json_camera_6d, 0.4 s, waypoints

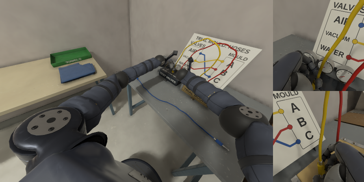R 426 -65 657, 35 5 94, 90 27 -35, 16, tips 17 25 107, 17 68 108, 6 44 75, -10 41 66, -21 39 60. L 319 -182 755, 70 54 46, -18 76 -62, 0, tips 18 -37 105, 19 -53 107, 7 -45 63, -10 -43 56, -22 -41 51. Base. Camera 507, 0 -70 -72
{"right": {"position": [0.426, -0.065, 0.657], "rotation": [0.270, -0.962, -0.048, 0.898, 0.270, -0.348], "gripper": 0.016, "thumb": [0.017, 0.025, 0.107], "index": [0.017, 0.068, 0.108], "middle": [0.006, 0.044, 0.075], "ring": [-0.010, 0.041, 0.066], "little": [-0.021, 0.039, 0.060]}, "left": {"position": [0.319, -0.182, 0.755], "rotation": [0.688, -0.354, -0.634, -0.183, 0.761, -0.623], "gripper": 0.000, "thumb": [0.018, -0.037, 0.105], "index": [0.019, -0.053, 0.107], "middle": [0.007, -0.045, 0.063], "ring": [-0.010, -0.043, 0.056], "little": [-0.022, -0.041, 0.051]}, "base": [0.000, 0.000, 0.000]}

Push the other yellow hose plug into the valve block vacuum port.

{"right": {"position": [0.422, -0.077, 0.640], "rotation": [0.331, -0.940, -0.079, 0.881, 0.338, -0.332], "gripper": 0.015, "thumb": [0.018, 0.026, 0.107], "index": [0.017, 0.068, 0.108], "middle": [0.006, 0.043, 0.074], "ring": [-0.010, 0.041, 0.066], "little": [-0.021, 0.039, 0.060]}, "left": {"position": [0.318, -0.178, 0.759], "rotation": [0.691, -0.354, -0.631, -0.182, 0.759, -0.625], "gripper": 0.000, "thumb": [0.021, -0.062, 0.088], "index": [0.024, -0.030, 0.089], "middle": [0.007, -0.045, 0.063], "ring": [-0.010, -0.043, 0.056], "little": [-0.021, -0.041, 0.051]}, "base": [0.000, 0.000, 0.000]}
